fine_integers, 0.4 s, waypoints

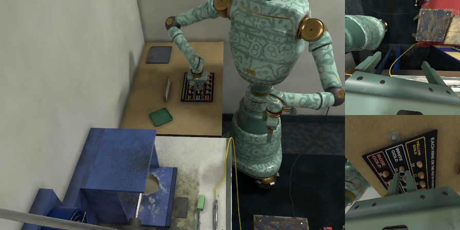R 279 -264 54, -12 -8 -99, 48 -88 1, 18. L 414 263 139, 0 0 -100, 93 37 0, 110. Base. Camera 1426 642 1358, -49 -49 -72, -63 77 -10
27948,-26381,5374,29940,7577,-2144,1759,41440,26268,13888,-17637,-25922,-13,11000,0,0,0

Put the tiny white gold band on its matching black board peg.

27975,-26404,3490,29939,7580,-2151,0,41436,26253,13892,-17636,-25919,-14,11000,-7,-16,3
